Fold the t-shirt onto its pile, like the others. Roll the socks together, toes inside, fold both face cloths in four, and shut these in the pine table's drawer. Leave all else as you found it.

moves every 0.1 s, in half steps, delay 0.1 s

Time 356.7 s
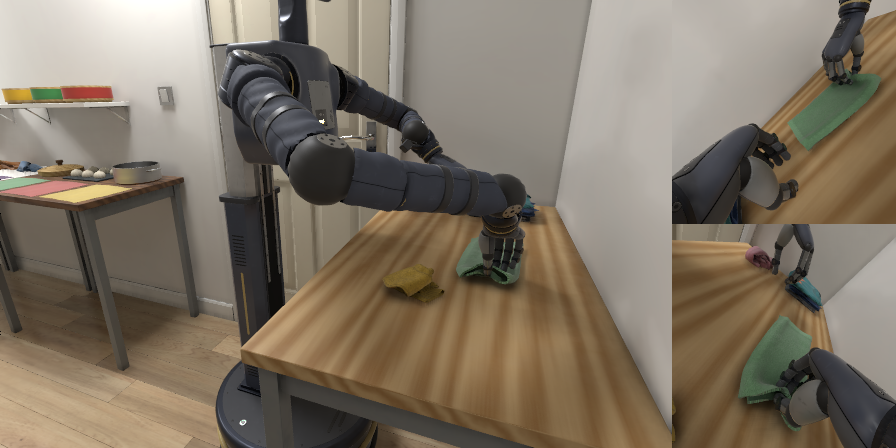C519 R575583423503600506548493587005t516539622i521559624m504560624r487557621l472559609e492521371 L576568492510599491421514560028t515475624i521432625m504432625r488431621l472429609e559518592

R502478506494500502500
R503486503t500507498l500499500
Rm500497499r500499500
Rt500508497i500495498
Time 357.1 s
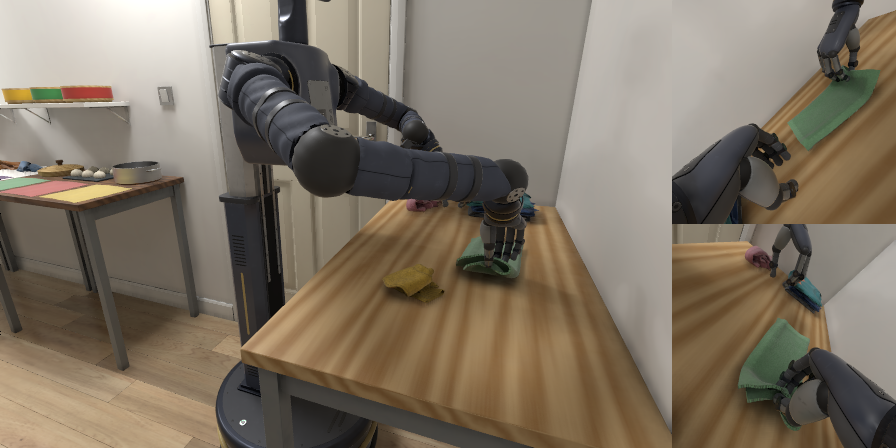C519 R575580424501600503548497588005t516539623i521559624m504560625r487557621l472559609e494518371 L576568492511599491421514560028t515475624i521432625m504432625r488431621l472429609e559518592

Ri500494498l500499500
Rr500499500
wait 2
Le487524503
Le476544502
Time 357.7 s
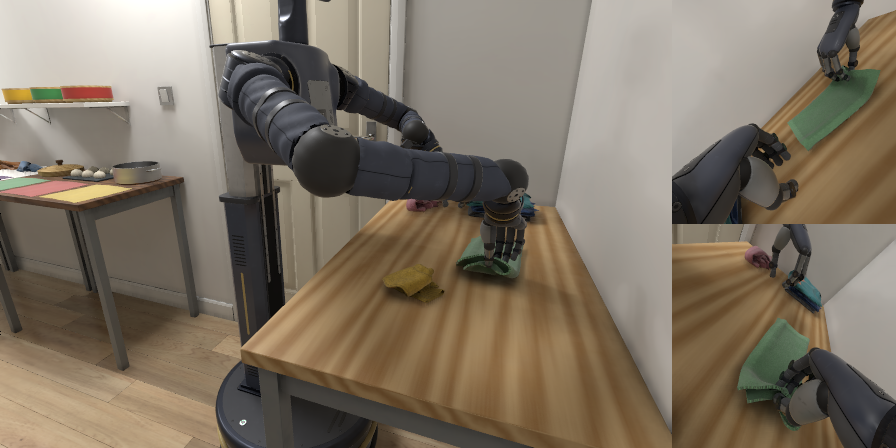C519 R575580423502600503548496588004t516540622i521558624m504560624r487555621l472558609e493518371 L576568492511599491421514560028t515475624i521432625m504432625r488431621l472429609e559518592

Le473548502
Le472548498
Le471548496
Le469548495
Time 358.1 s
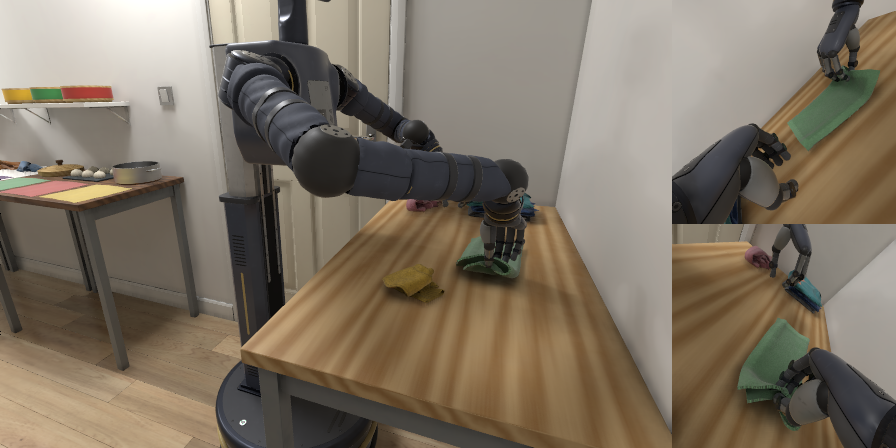C519 R575580423501600503548496588004t516540622i521558624m504560624r487555621l472558609e493518371 L576567492510599491421514560028t515475624i521432625m504432625r488431621l472429609e553528592

Le467552492
Le463554487
Le460554484
Le460550481
